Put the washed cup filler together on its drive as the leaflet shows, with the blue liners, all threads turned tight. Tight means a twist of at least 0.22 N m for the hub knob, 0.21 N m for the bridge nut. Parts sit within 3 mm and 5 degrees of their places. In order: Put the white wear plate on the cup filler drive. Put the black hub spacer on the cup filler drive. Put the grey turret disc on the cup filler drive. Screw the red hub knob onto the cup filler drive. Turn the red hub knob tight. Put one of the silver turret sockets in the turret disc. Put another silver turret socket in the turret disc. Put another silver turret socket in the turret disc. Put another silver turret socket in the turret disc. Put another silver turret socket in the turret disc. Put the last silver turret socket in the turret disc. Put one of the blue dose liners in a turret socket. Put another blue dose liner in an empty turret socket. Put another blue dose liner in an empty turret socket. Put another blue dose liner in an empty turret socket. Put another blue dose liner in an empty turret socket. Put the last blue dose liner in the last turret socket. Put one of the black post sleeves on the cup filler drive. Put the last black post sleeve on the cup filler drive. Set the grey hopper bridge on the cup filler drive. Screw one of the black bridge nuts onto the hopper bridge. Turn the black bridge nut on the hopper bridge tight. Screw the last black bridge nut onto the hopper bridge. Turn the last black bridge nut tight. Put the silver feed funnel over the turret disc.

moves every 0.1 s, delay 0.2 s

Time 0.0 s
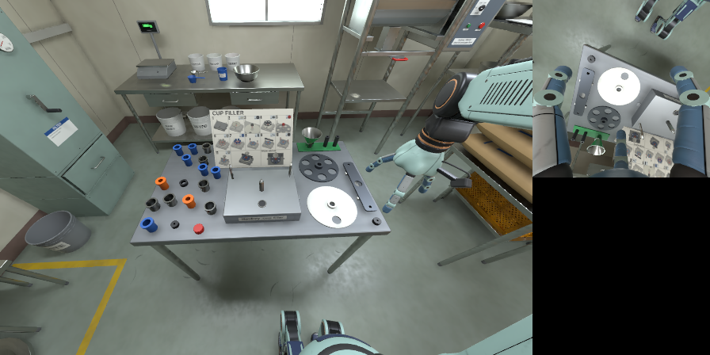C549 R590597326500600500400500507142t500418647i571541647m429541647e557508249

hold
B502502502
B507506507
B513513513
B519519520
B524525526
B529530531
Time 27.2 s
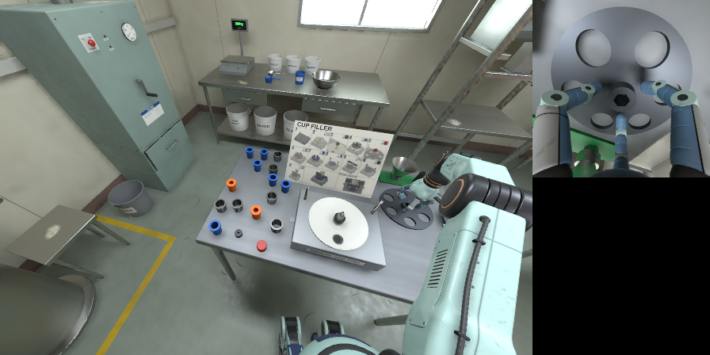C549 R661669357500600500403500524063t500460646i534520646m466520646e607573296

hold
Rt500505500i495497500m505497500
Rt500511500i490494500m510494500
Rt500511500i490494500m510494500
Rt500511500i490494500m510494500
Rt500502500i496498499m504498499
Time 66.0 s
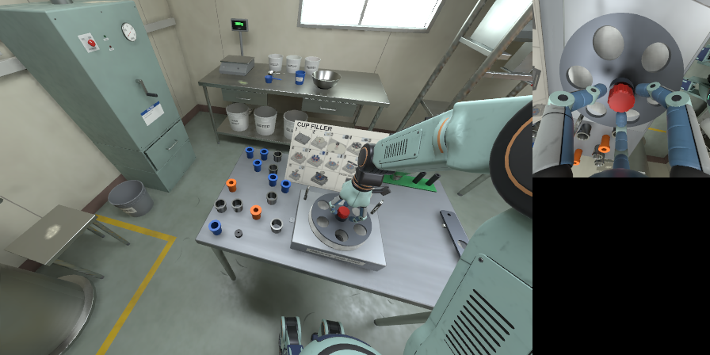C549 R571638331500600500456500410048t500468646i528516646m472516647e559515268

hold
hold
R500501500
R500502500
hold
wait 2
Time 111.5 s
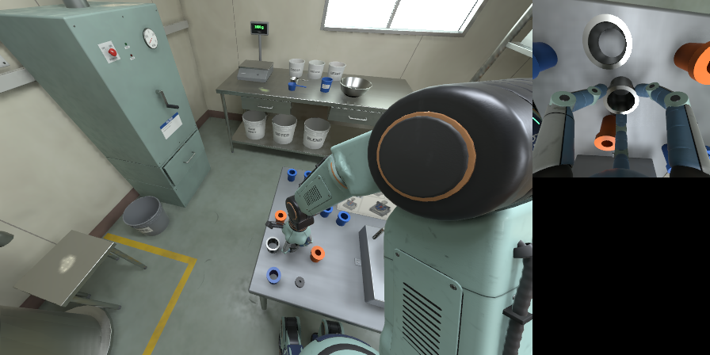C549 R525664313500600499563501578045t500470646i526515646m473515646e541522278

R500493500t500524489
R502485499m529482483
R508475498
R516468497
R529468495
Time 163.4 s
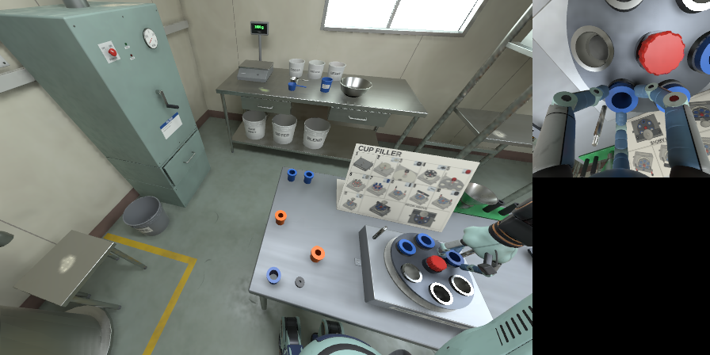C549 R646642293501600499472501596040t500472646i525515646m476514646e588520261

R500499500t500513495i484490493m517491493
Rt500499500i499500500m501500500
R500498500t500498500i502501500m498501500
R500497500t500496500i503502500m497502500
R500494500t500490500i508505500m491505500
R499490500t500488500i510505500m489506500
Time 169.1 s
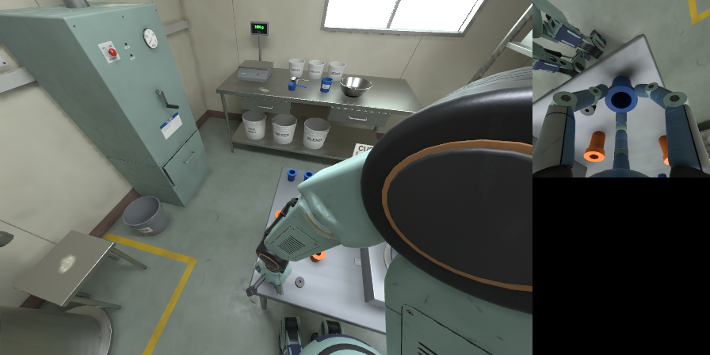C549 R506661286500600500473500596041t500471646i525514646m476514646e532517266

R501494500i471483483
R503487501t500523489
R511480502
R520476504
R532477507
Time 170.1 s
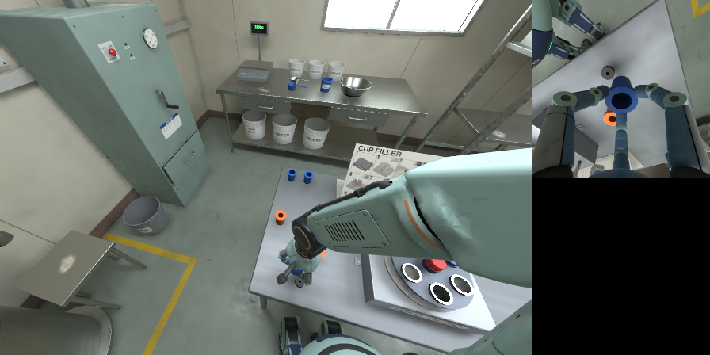C549 R530645291499600500473500596040t500472645i525515646m476514646e550508249

R549487507
R549487504
R550487501
R550486498
R550486495499499498500
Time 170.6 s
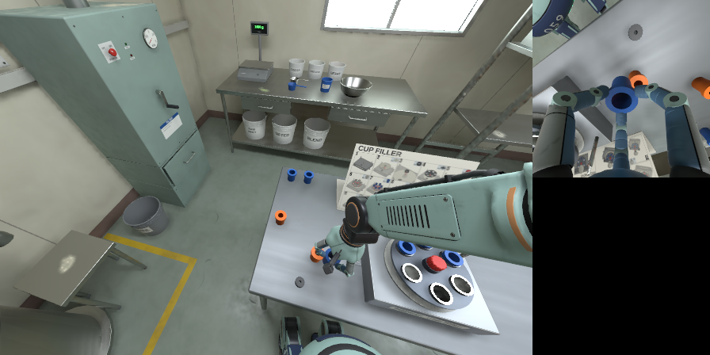C549 R557638293499600500473500596040t500472645i525515646m476514646e554506240

R549486492
R549486489
R548486487500500499500
R548488487
R549490488
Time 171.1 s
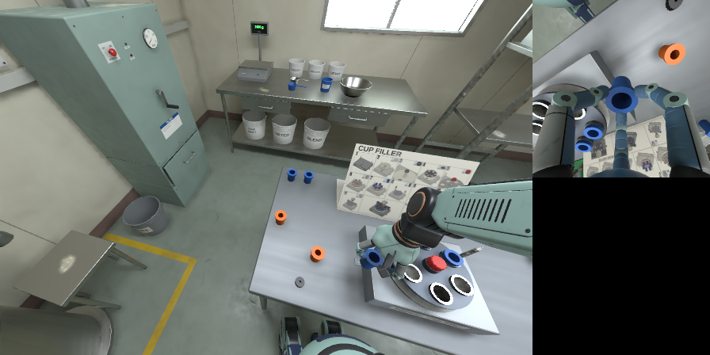C549 R583630288499600500472500596040t500472645i525515646m476514646e552505235

R548494489
R544497491
R535502494499499498500
R524504497
R512503499
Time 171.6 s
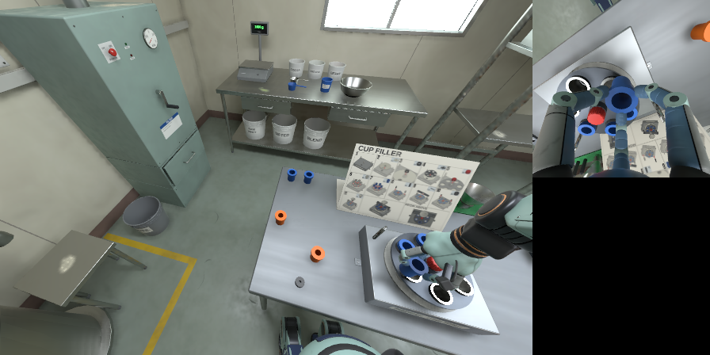C549 R605627283499600500471499596040t500472645i525515646m476514646e555506240

hold
hold
hold
R501503501
R501505501501500500500
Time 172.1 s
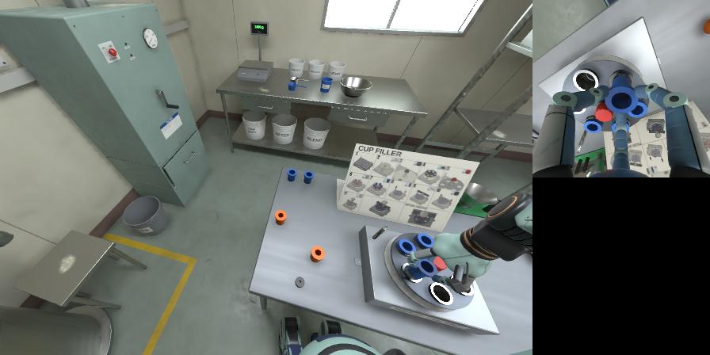C549 R610628283500600500471500596040t500472645i525515646m476514646e558507243

R500506501
R500507500
R500508500
R500510500i472481483
R500512500
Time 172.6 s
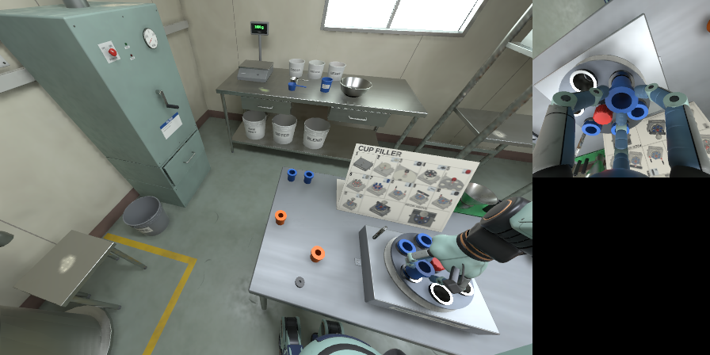C549 R610632283500600500471500596040t500472645i525515646m476514646e560507245

R500515500
R500516500
R500515500
R500512500
R500509500
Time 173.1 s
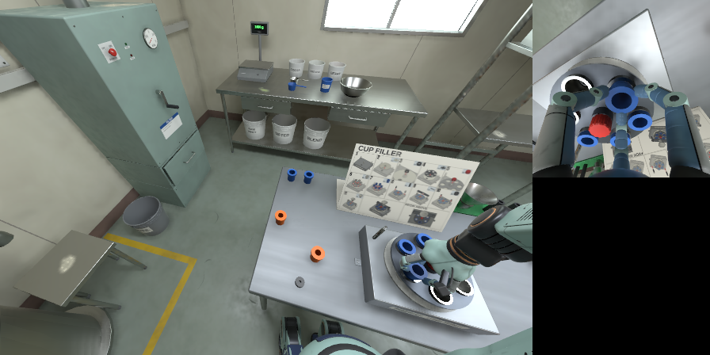C549 R610639283500600500471500596040t500472645i525514646m476514646e564509248

hold
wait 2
Rt500517493i477486489m523487488
R500499500t500506498i492495497m508495497
Rt500499500i501500500m499500500
R500498500t500497500i503501500m497502500
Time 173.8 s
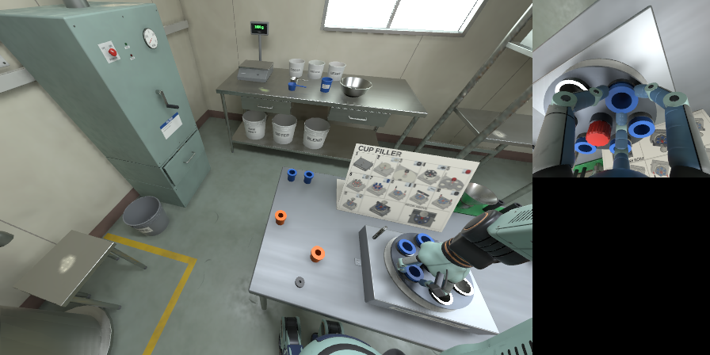C549 R610642283500600500471500596041t500472646i525514646m476514646e566510251

R500494500t500496500i504502500m496503500
R499489501t500488500i510506500m489506500
R498480503500501500500t500490500i508505500
R495473509500502500500t500493500m493503500
R488475523500503500500m498501500
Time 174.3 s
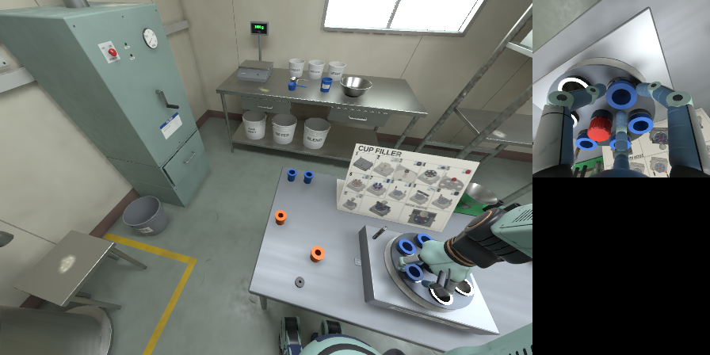C549 R609638283501600501471500596059t500462646i533518646m468519647e563508247

R482482537500503500500t500500501
R479491545500503500500
R477500547500503501500
R476505548500503501500
R476507548501504501500
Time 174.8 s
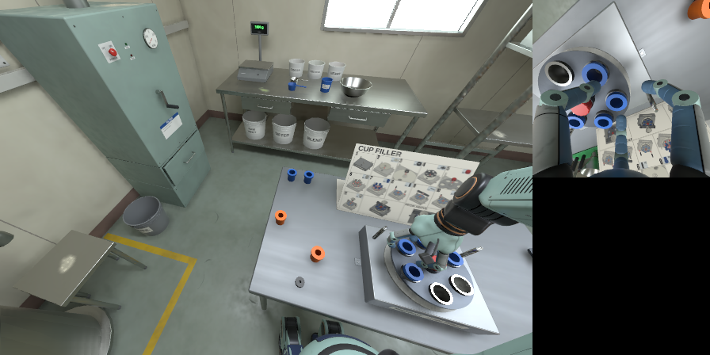C549 R601628300501600500476500597067t500459647i536521646m464521647e560508249

R477508548501504501500
R477508548501503501500
R476508548501503501500
R476508548501504500500
R476508548501504500500
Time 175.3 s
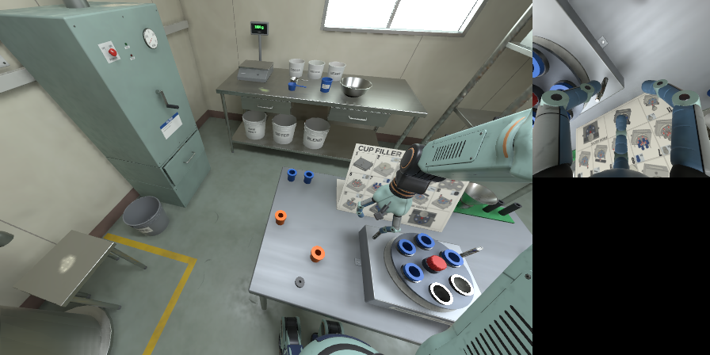C549 R590632323501600500482501598067t500459647i536521646m464521647e563513261

R477508548501503501500
R477508548501503501500
R477508548501503501500
R477508548501503500500
R476508548500504500500
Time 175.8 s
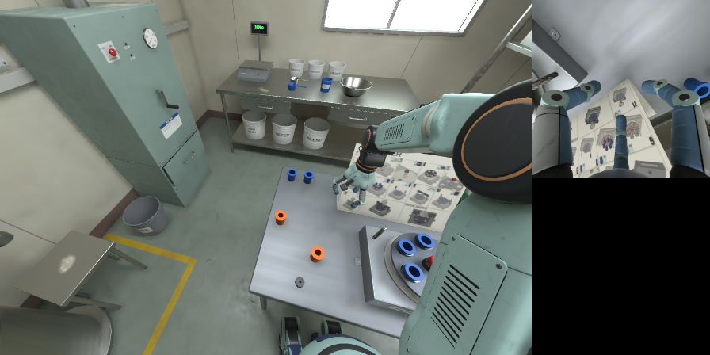C549 R577635349501600500488501599067t500459647i536521646m464521647e562523279

R476508548500504500500
R477510547501503501500
R477514546501503501500
R478518545501503500500
R481523541501503500500
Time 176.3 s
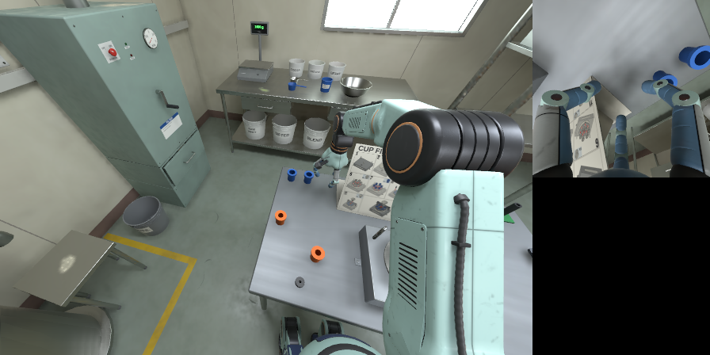C549 R565640375500600499495501600067t500459647i536521646m464521647e558539297

R483527535501503500500
R489524525501503500500
R493519515
R497510507
hold
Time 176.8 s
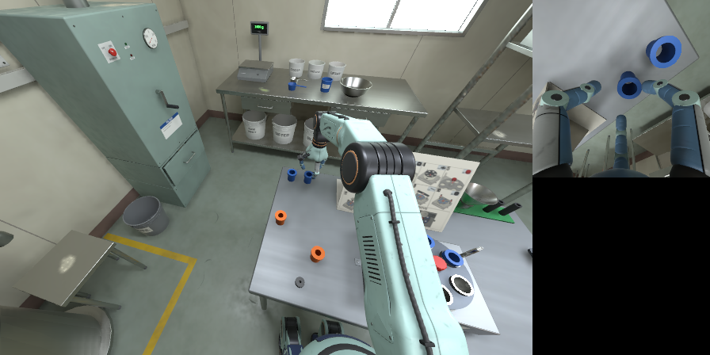C549 R555652394500600498501502600067t500459647i536521646m464521647e554563311

hold
hold
R501505501
R501511503
R501514503
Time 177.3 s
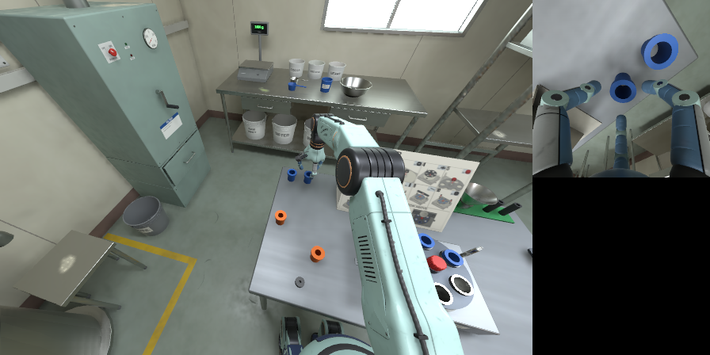C549 R554654396500600499501501600067t500459647i536521646m464521647e553567313

R501514502
R501512502
R501509501
R500505500
hold
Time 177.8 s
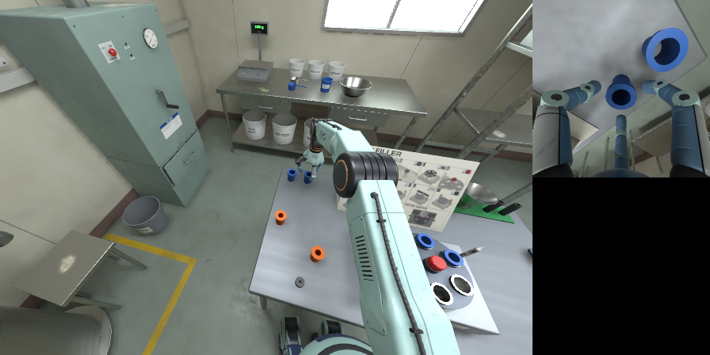C549 R555661398500600499501501600067t500459647i536521646m464521647e553572315

hold
R500500500
Rt500506500i495497500m505497500
Rt500512500i490494500m510494500
Rt500513500i490494500m510494500
Ri490494500m510494500
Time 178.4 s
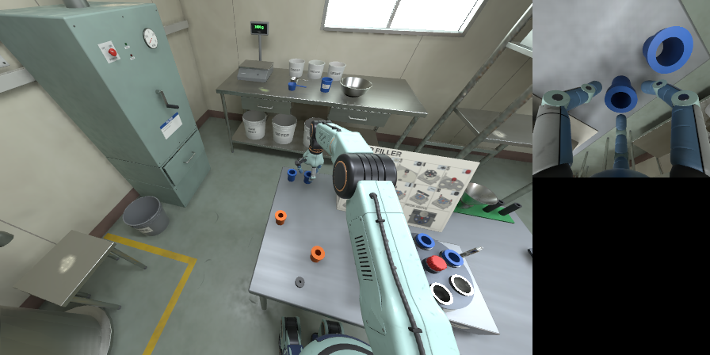C549 R555662397500600499501501600061t500462647i534519646m466519647e553572315

Rt500506500i496498500m504498500
Rt500506498i495497498m505497498
Rt500515494i483490492m518490492
Rt500524488i471484484m529483483
R500499500t500526487i469482481m531481481
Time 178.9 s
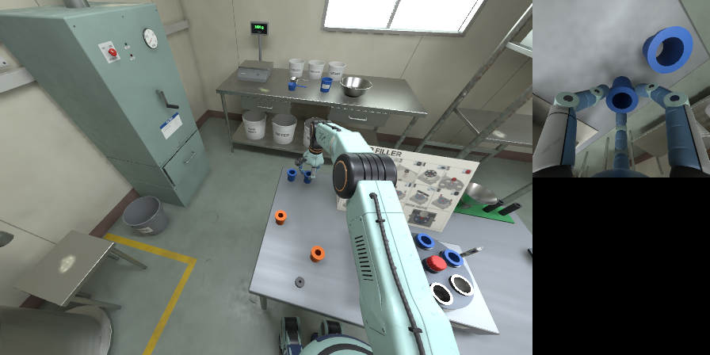C549 R555662398500600499501501600043t500472647i526515647m474515647e553572315

R500493500i469482482
R500485500t500524488
R500473500500499500500
R501463499500498500500
R503454496500498500500
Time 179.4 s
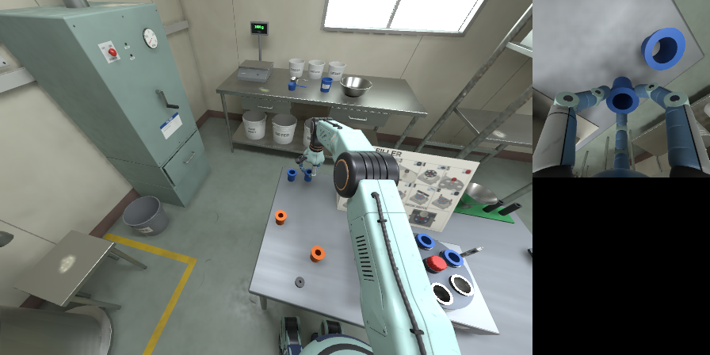C549 R555657398500600499501501600040t500474646i526515646m475515646e553571314

R506451491500498500500
R511453483500497500500
R518458474
R524469465499498500500
R528480460499497500500
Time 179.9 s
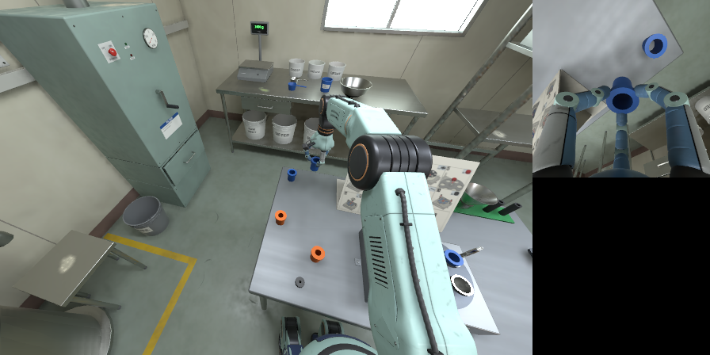C549 R559631391500600500496500600040t500474646i525515646m475515646e556550305

R530489457499497500500
R531493456499497500500
R531495456
R531496456499498500500
R531496456499497500500
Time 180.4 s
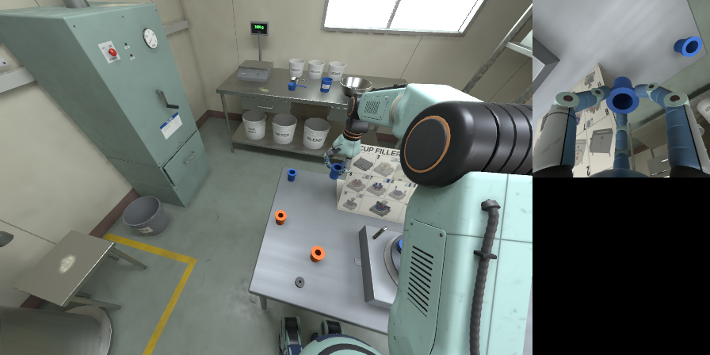C549 R575624368500600500491500600040t500474646i525515646m475515646e562529287

R532495456499497500500
R532495456499498500500
R531496457499498499500
R531496457499497499500
R531495456499497500500
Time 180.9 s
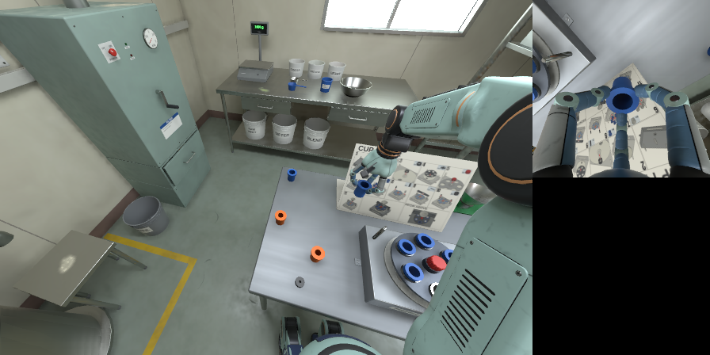C549 R592622344500600500487500599040t500474646i526515646m475515646e565518271

R531495456499497500500
R531496457
R531496457499498499500
R531495457499497499500i469483482
R531495456499497500500
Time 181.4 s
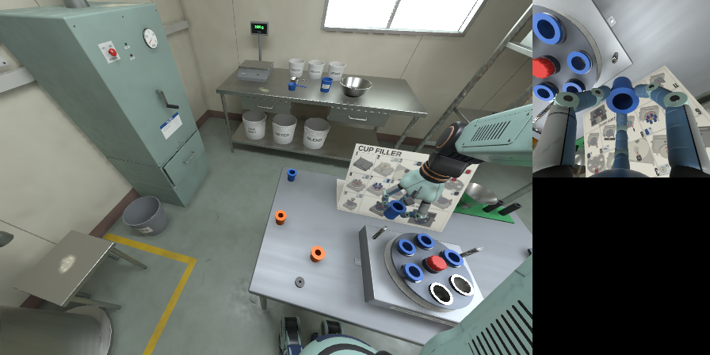C549 R608620322500600500482500598040t500474646i526515646m475515646e566513260

R531496456499498500500
R532496457499498499500
R532497457499497499500
R532501457
R531507458
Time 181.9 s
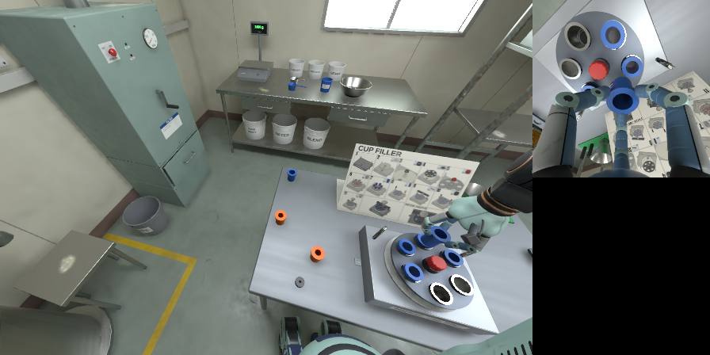C549 R624617298500600500477500597040t500474646i525515646m475515646e566510251

R529515462
R525521467
R518521477
R511518486
R505510493500500500500
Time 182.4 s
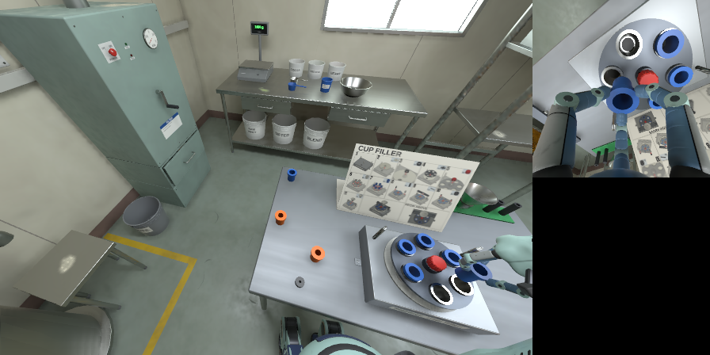C549 R639624277500600500476500597040t500474646i525515646m475515646e572510249

R502503498
hold
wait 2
R500501499
R500502499
R501503499501500499500
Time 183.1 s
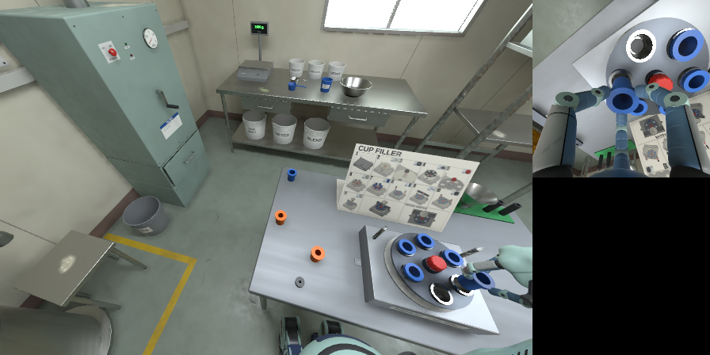C549 R641628275500600500476500597040t500474646i525515646m475515646e576511249

R501503499
R500505499
R500507499
R500509500
R500510500
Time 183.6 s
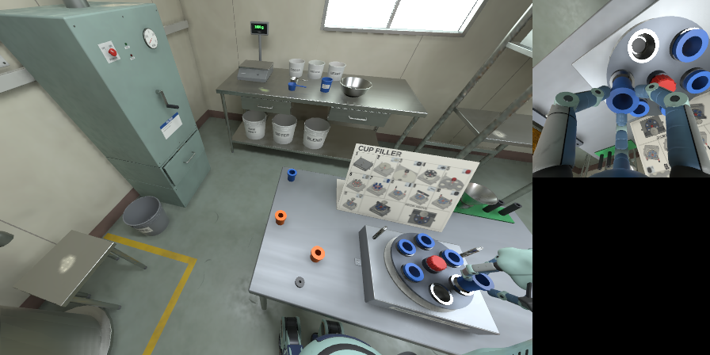C549 R641629274501600501476499597040t500474646i525515646m475515646e577512250

R500513500
R500516500
R500516500
R500516500t500523489
R500513500
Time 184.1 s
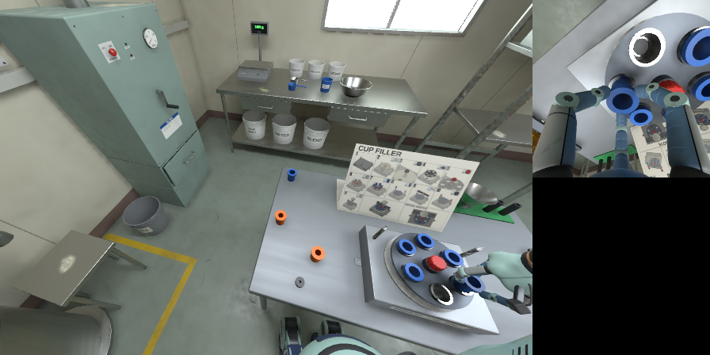C549 R641636274501600501476500597040t500474646i525515646m475515646e581513252

R500509500
hold
R500501500
hold
hold
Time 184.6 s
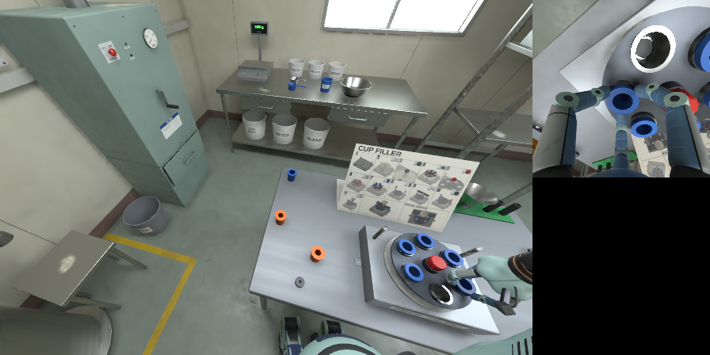C549 R641642274501600501476500597040t500474646i525515646m475515646e584515253

Rt500512496i483491493m517490493
R500499500t500499500i499500500m501500500
Rt500498500i502501500m498501500
R500498500t500496500i503502500m497502500
R500494500t500489500i509505500m492505500
R499489501t500487500i511506500m489506500
R496480503i506503500m493503500
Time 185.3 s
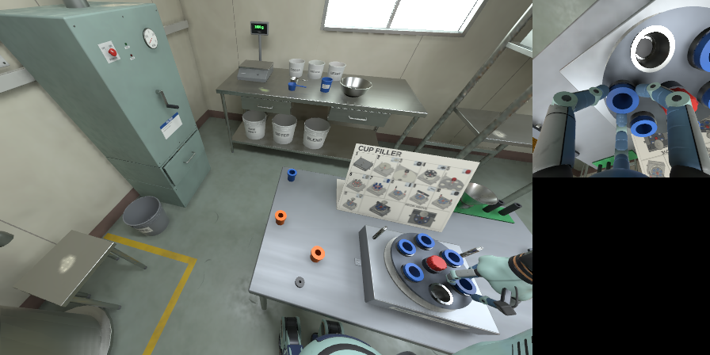C549 R641642274501600501476500597046t500471646i528517646m473517646e584515253

R491473507t500496500
R479475518
R468484528
R461494533
R460503534
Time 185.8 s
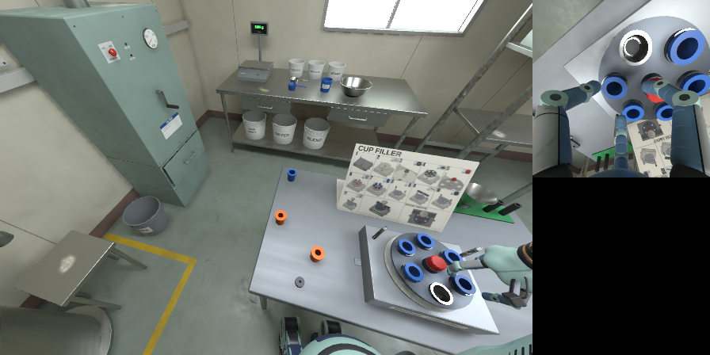C548 R637631278501600501476499597067t500459646i536521646m464521647e575511250

R460507535
R460509535
R460509535
R460510535
R461510535
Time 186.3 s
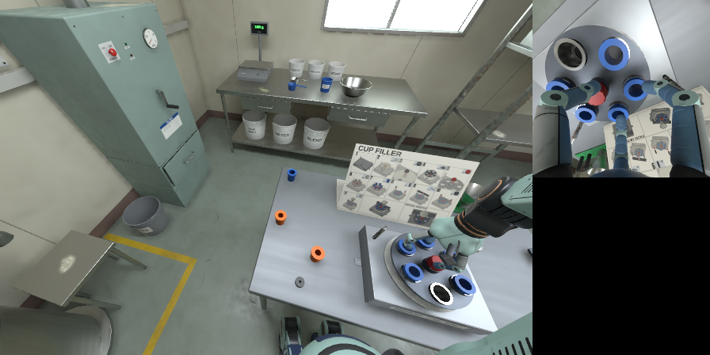C549 R615632297502600500476500597067t500459647i536521646m464521647e566510252

R461509536
R462509537
R463509538
R464509540
R465509541500499501500
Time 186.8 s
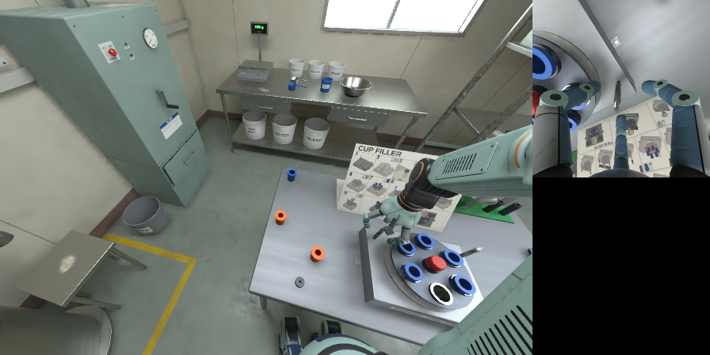C549 R594636316502600500476500597067t500459647i536521646m464521647e564513260

R467509543
R468508544
R470508544501500501500
R470508545
R470508545
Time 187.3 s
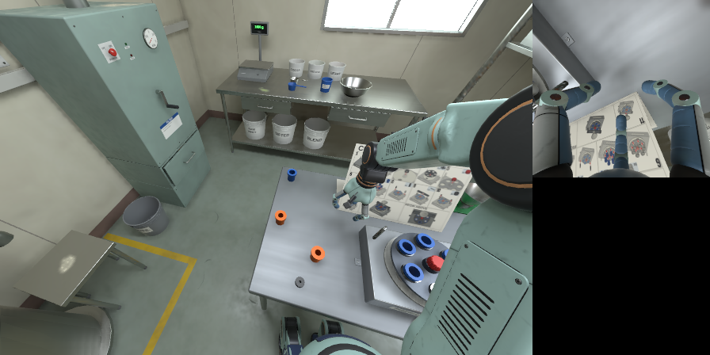C549 R576641338501600499475501597067t500459647i536521646m464521647e561520274

R470508545
R470509545
R470508545
R470508544
R470508545
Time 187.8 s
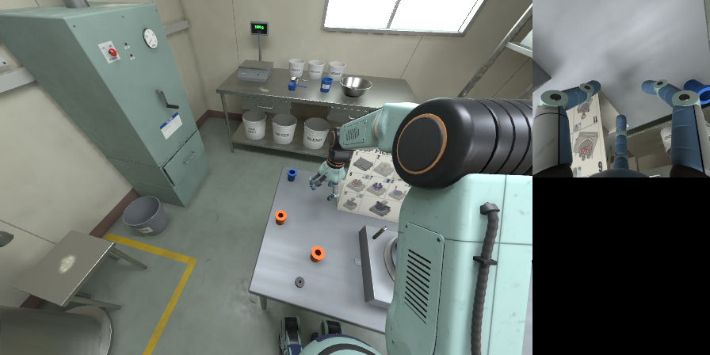C549 R558645365501600499475501597067t500459647i536521646m464521647e554535294

R470509544
R470510544
R471511541
R474511538
R479510529
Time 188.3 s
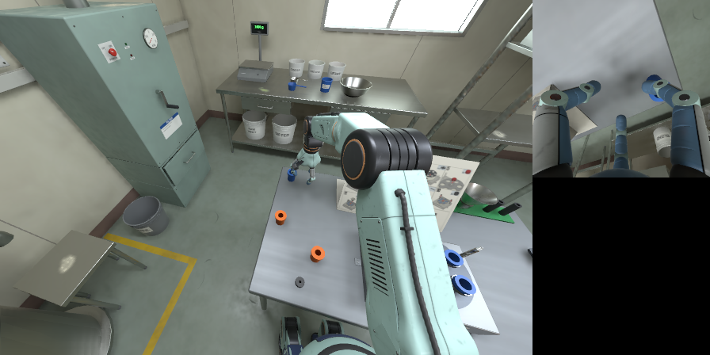C549 R543650386501600499475501597067t500459647i536521646m464521647e548553306

R486509519
R493505510
hold
hold
R500500500
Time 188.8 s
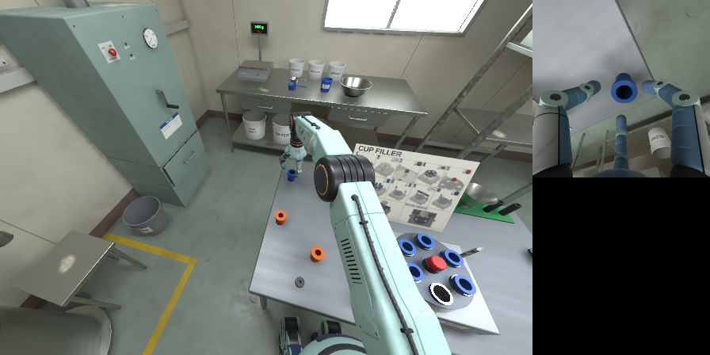C549 R534654400501600500475500597067t500459647i536521646m464521647e543574315

R500501500
R500505501
R500510503
R500513504
R501514503
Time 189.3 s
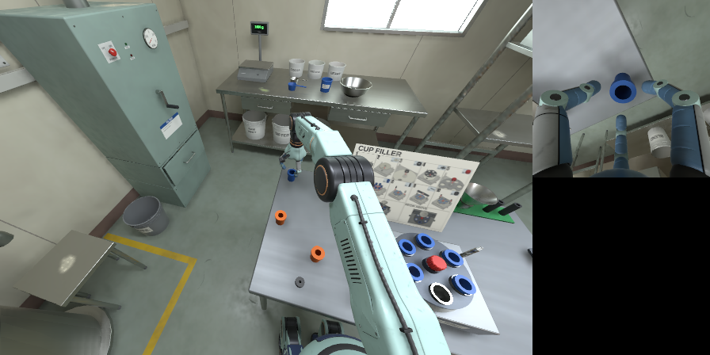C549 R533655400500600500475500597067t500459647i536521646m464521647e543575315

R501512502
R500509501
R499505500
hold
hold
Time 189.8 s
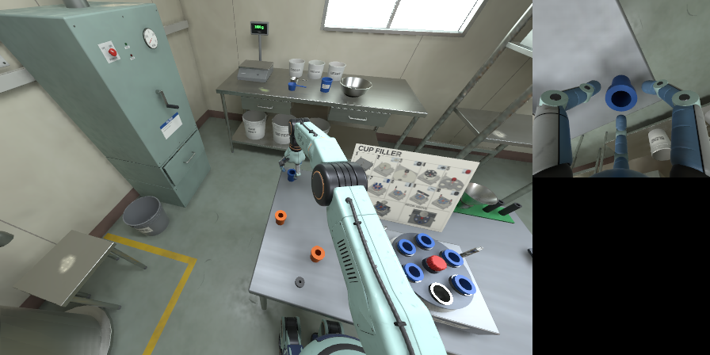C549 R534662401500600500475500597067t500459647i536521646m464521647e543581316

hold
Rt500506500i495497500m505497500
Rt500512500i490494500m510494500
Rt500512500i490494500m510494500
Rt500511500i490494500m511494500
Rt500504499i496497499m505497499
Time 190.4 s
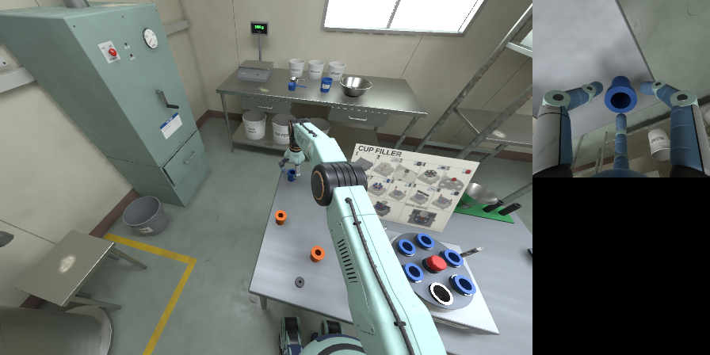C549 R534662401500600500475500597057t500464647i532518646m468518647e543581316

Rt500512495i485491493m516491493
Rt500521490i473485486m527484485
Rt500525488i469483482m531482481
R501499500m530482482
R501493499m529482483
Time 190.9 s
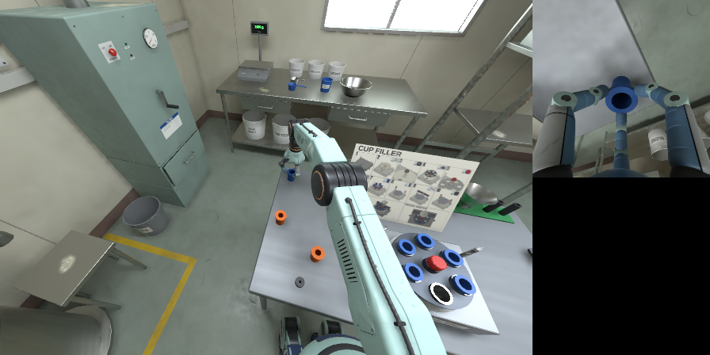C549 R534662401500600500475500597042t500472646i526514646m475515646e543581316

R502487496t500523489
R508483485499499500500
R515481473
R520482462
R524485454
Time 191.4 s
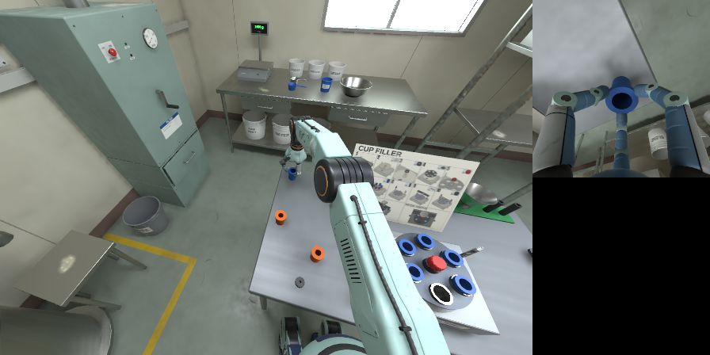C549 R536656397500600500474501597041t500473645i526514646m476515646e545566312

R525487451
R525487452
R525487452499499500500
R525488452
R526488452
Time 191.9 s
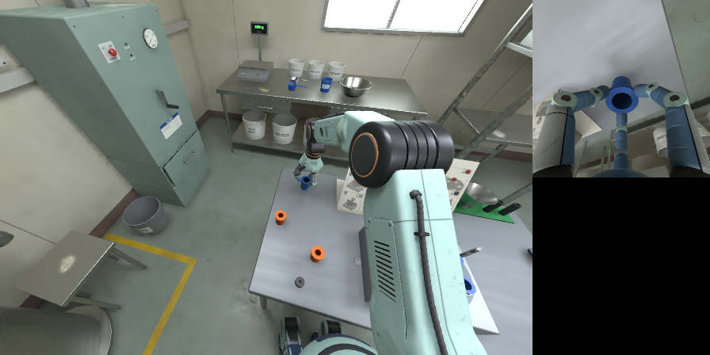C549 R549648373500600500474500597041t500473645i526514646m476515646e552537296

R526488453
R526487453
R525487453i469485483m528481483
R526487454
R527487454499499500500
